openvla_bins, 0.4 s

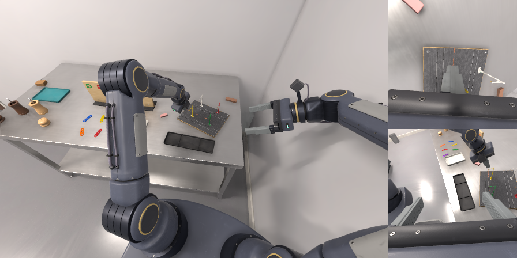R 200 -34 541, -82 13 55, 34 -67 66, 110. L -55 -121 894, 13 21 97, 49 -86 13, 0. Camera 716, 0 -61 -79

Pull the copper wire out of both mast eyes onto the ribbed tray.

128 128 128 128 128 128 255 108 117 136 129 128 128 0
